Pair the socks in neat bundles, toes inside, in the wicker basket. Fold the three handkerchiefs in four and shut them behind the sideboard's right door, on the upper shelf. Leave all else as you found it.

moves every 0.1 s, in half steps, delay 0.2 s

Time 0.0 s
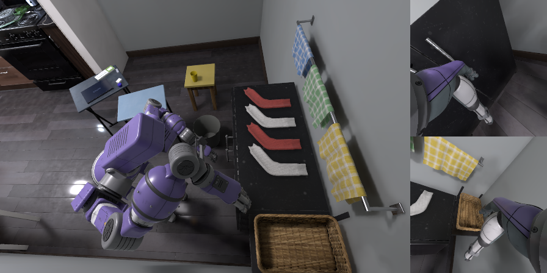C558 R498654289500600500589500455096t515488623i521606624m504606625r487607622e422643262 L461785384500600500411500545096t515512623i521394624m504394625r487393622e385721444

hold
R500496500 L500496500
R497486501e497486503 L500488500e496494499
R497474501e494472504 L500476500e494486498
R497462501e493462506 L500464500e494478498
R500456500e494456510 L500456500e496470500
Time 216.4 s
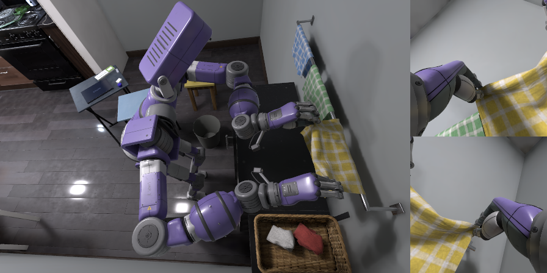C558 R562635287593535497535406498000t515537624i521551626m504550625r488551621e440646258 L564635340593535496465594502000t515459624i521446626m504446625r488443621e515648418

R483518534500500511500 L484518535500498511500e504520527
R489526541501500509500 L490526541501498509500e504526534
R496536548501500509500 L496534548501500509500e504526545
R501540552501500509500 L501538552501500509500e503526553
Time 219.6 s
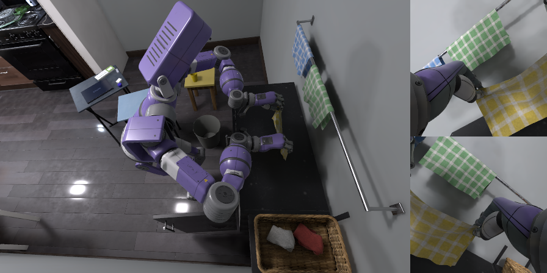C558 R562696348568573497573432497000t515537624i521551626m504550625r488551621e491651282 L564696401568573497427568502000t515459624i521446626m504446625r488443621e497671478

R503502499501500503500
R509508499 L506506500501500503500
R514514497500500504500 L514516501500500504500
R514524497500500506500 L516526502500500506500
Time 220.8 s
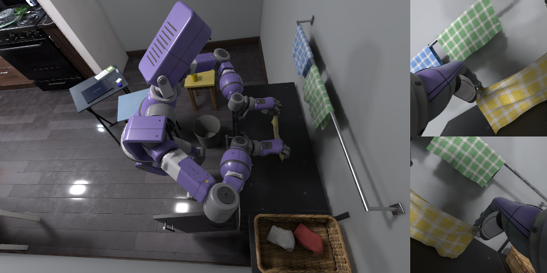C558 R558709348560580498580440497000t515537624i521551626m504550625r488551621e491655283 L561709402560580498420560503000t515459624i521446626m504446625r488443621e495675477

R469528503 L469526503501500503500
R471526504501500503500 L471526502501500503500
R469526503500500504500 L470528501500500504500
R470526501 L470528501500500504500
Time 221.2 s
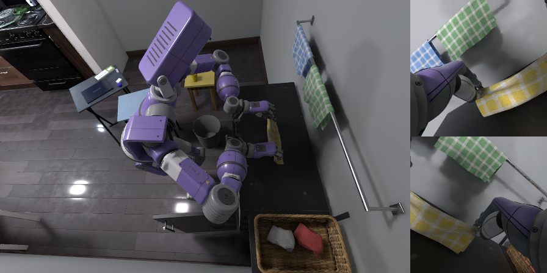C558 R551715348558582498581442497000t515537624i521551626m504550625r488551621e490659282 L554715402558582498419558503000t515459624i521446626m504446625r488443621e493678478

R471528502499500504500e498512499 L471526504500500504500
R471528502500500506500e499510502 L471526502500500504500
R471528502502500507500e497510501 L471528502500500506500
R471526502502500507500 L471528502500500506500
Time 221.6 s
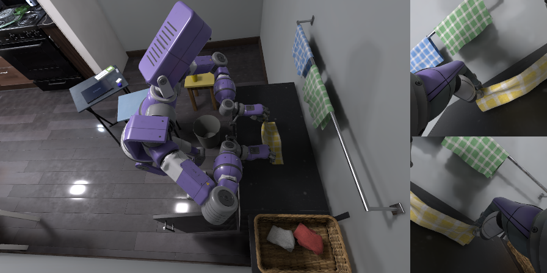C558 R545720348556583498583444497000t515537624i521551626m504550625r488551621e489662282 L548720402556583498417556503000t515459624i521446626m504446625r488443621e491681479

R471526502500500506500 L471526502502500507500
R470528501500500506500 L470526501502500507500e496508500
R470524501500500506500 L470524501500500506500e496508500
R470522501500500504500 L469522503500500504500e490510503
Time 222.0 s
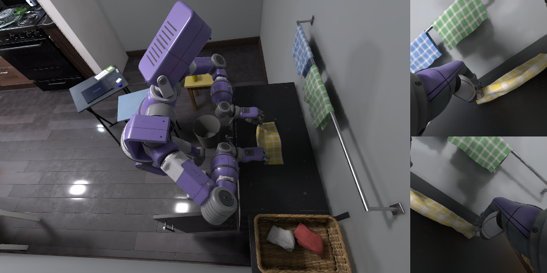C558 R538727349551586498586449497000t515537624i521551626m504550625r488551621e488665283 L540727403551586498414551504000t515459624i521446626m504446625r488443621e489684479

R469520503500500504500 L469520503500500504500e489512502
R473516503 L473516503e491510501
R478512500 L478512502
R489506500 L487506499499500502500
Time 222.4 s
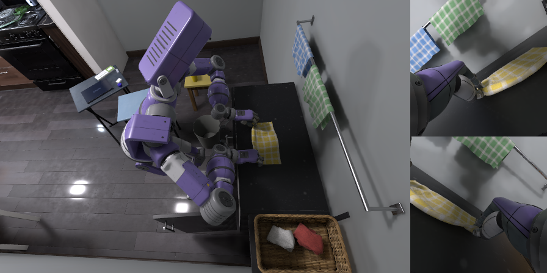C558 R532731349548588498588452497000t515537624i521551626m504550625r488551621e487669283 L534731403548587498413548503000t515459624i521446626m504446625r488443621e487686479

hold
hold
R500500500 L502500501
hold
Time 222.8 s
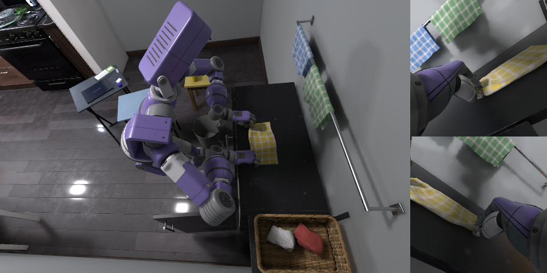C558 R530732349548588498588452497000t515537624i521551626m504550625r488551621e487669283 L532732403548588498412548503000t515459624i521446626m504446625r488443621e486687479

R494500500 L496500500
R489500500 L491500501
R489500500 L489500502
R490500498 L489500502
R494500500 L493500502
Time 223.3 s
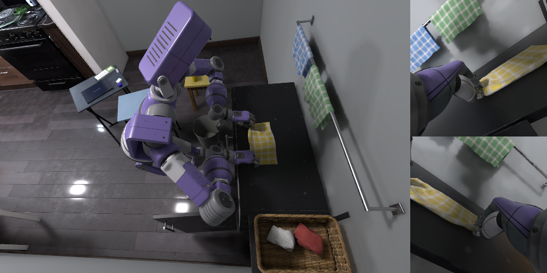C558 R528732349548588498588452497000t515537624i521551626m504550625r488551621e486670282 L531732403548588498412548503000t515459624i521446626m504446625r488443621e485687480

hold
hold
hold
Rt501516494i499489496m500497498r500501500 Lt501487495i499508496m500504498r500499500
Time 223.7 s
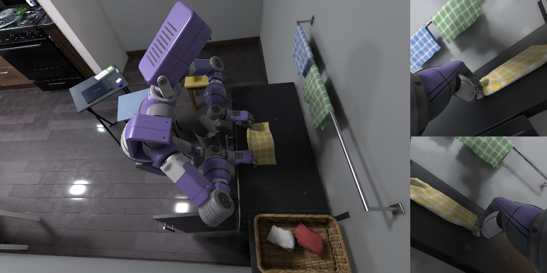C558 R527732349548588498588452497000t515537624i521551626m504550625r488551621e486670282 L530732403548588498412548503000t515459624i521446626m504446625r488443621e485687480

Rt501506497i500499499m500504499r499507501 Lt501497498i500500498m500498499r500496501
Rt500495499i499509499m500512500r499513501 Lt500509501i500492500m500491500r500493501
R500498500t500491500i499514500m500514501r500512501 Lt500514501i500490500m501490500r500493501
Rt500490501i499516500r500508500 Lt500513502i500491501m500492501
Rt500494501i500508500 Lt500507500
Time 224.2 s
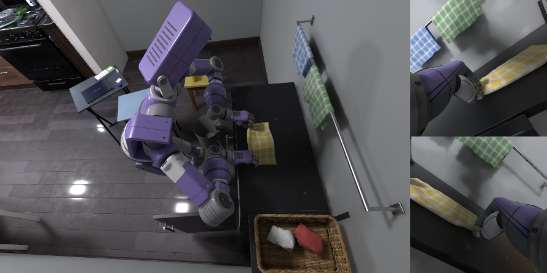C558 R527732349548588498588452497011t515534624i521558626m504561625r487562622e486670282 L530732403548588498412548503012t515466624i521439625m504438625r487436622e485687480

Rt500498500 L498500499i500499500r500499500
hold
L500500500t500503501
hold
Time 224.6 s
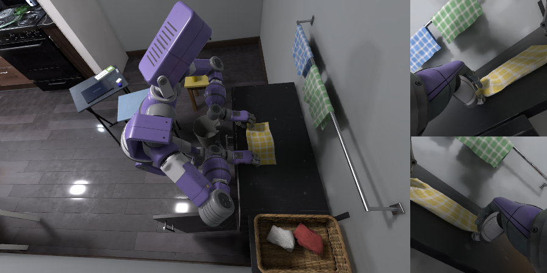C558 R527732349548588498588452497022t515529624i521566626m504566626r487566622e486670282 L530732403548588498412548503021t515471624i521435625m504435626r487434622e485687480

L500500500t499503501
R498498499 Lt499503501
L500498500t499504501
hold
L499500502
R500498500 L497500501
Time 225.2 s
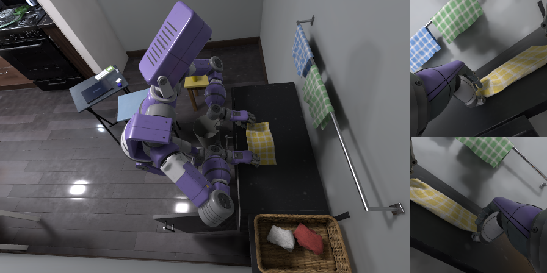C558 R527732349548588498588452497023t515528624i521566626m504566626r487566622e486670282 L530732403548588498412548503022t515472625i521435625m504435626r487434622e485687480

Lt500502500
R500498500 L500498500
R500498500
L500498500t500501500
R500498500 Lt500498500
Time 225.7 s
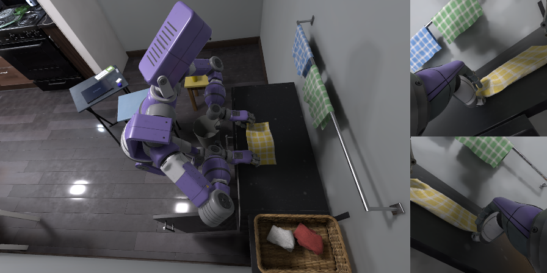C558 R527731349548588498588452497023t515528624i521566626m504566626r487566622e486670282 L529731403548588498412548503024t515474625i521435625m504435626r487434622e485687480

Re506494502 L500498500
hold
R499500502
hold
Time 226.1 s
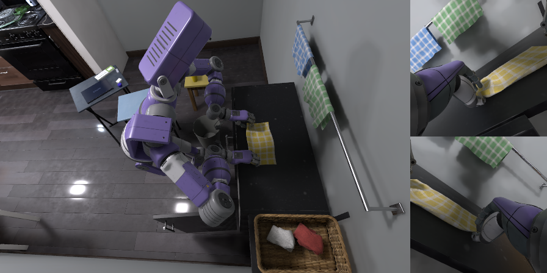C558 R527731349548588498587452497023t515528624i521566626m504566626r487566622e486669282 L529731403548588498412548503022t515472625i521435625m504435626r487434622e485687480

R498500499
hold
R494498500499500502500 L494498500502500501500
R485494501500500504500 L484494502500500504500
R479490498501498509500e481498482 L479490505501502509500
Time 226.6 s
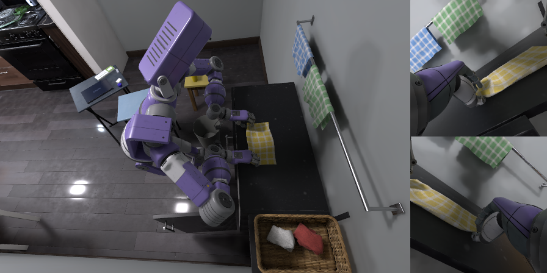C558 R527731349548588498588452497023t515528624i521566626m504566626r487566622e486669282 L529731403548588498412548503022t515472625i521435625m504435626r487434622e485687480

R481484495499494513500e473490475 L483484504502504511500
R487480490499488514500e471474469 L490480503503510514500
R495480490498484516500 L499480504504518517500
R500478489497480518500 L504478506504520517500
